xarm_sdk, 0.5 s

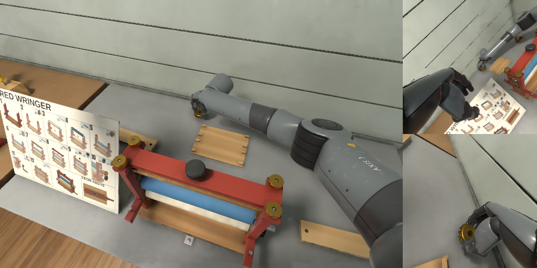R 732 5 25, 0 0 -100, 86 51 0, 34, tips 16 21 123, 26 71 125, 6 72 125, -13 40 59. L 376 350 447, 1 0 -100, -82 57 -1, 37, tips 17 -20 124, 26 -74 125, 6 -74 125, -13 -40 67. Base. Head 0 50. Camera 128 0 610, 64 0 -77, 0 -100 0
right.set_servo_cartesian([732.4, 5.1, 24.5, -179.9, 0.2, 121.0])
right.set_gripper_position(301)
right.move_thumb(16.0, 21.3, 123.3)
right.move_index(25.7, 71.1, 124.6)
right.move_middle(5.6, 72.4, 124.6)
right.move_ring(-13.3, 40.5, 59.5)
left.set_servo_cartesian([376.1, 350.4, 447.4, -179.3, 0.1, -125.0])
left.set_gripper_position(330)
left.move_thumb(16.9, -20.1, 123.9)
left.move_index(26.0, -73.8, 125.1)
left.move_middle(5.6, -73.9, 124.5)
left.move_ring(-13.1, -40.0, 66.7)
base.move(0.0, 0.0, 0.0)
head.move(-0.1, 50.5)

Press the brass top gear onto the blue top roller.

right.set_servo_cartesian([733.1, 5.5, 62.5, -179.9, 0.2, 121.0])
right.set_gripper_position(168)
right.move_thumb(20.8, 60.6, 107.5)
right.move_index(23.7, 50.0, 118.4)
right.move_middle(5.6, 51.0, 116.2)
right.move_ring(-13.3, 41.8, 57.3)
left.set_servo_cartesian([375.3, 350.4, 447.6, -179.3, 0.2, -125.0])
left.set_gripper_position(332)
left.move_thumb(17.5, -19.8, 123.5)
left.move_index(25.8, -73.8, 125.2)
left.move_middle(5.6, -73.7, 124.5)
left.move_ring(-13.2, -40.0, 66.8)
